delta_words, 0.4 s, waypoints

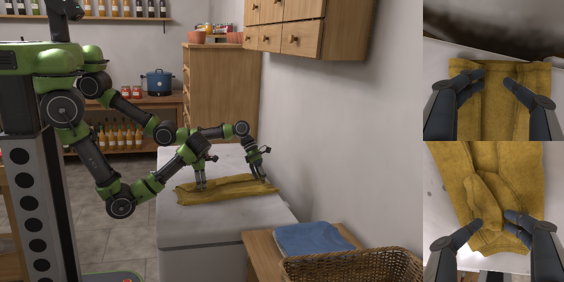R -43 586 1155, 7 99 13, 21 12 -97, 35, tips 0 -26 145, 12 26 146, -12 25 146. L 229 603 1256, 31 94 13, 30 4 -95, 31, tips 0 25 145, 12 -23 146, -12 -23 146. Base. Camera 1484, 0 32 95, 100 -1 0

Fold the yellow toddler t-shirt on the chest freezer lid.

R up 19 away 7 tipnear 3 ccw 1 tipright 4 open 1t500500500i500500500m500500500 L right 4 up 5 near 21 tipnear 2 open 1t500500500i500500500m500500500 B500500500
